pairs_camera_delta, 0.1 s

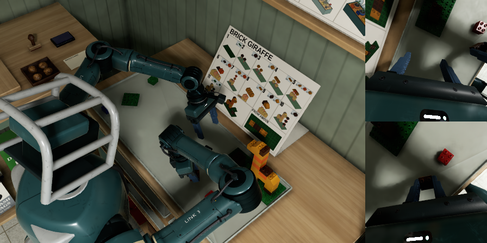R 40 172 1261, 34 60 73, 3 76 -64, 30. L 88 22 1338, 28 76 58, -62 61 -49, 75. Base. Camera 1140, -1 -64 -77

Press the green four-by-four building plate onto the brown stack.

R: position x=+28 y=-18 z=+4 rotation rx=+0.1 ry=+6.7 rz=+8.0 grip=-30 | L: position x=-42 y=-21 z=+25 rotation rx=-0.5 ry=-3.6 rz=-3.5 | base forward=+0 left=+0 turn_left=+0.0
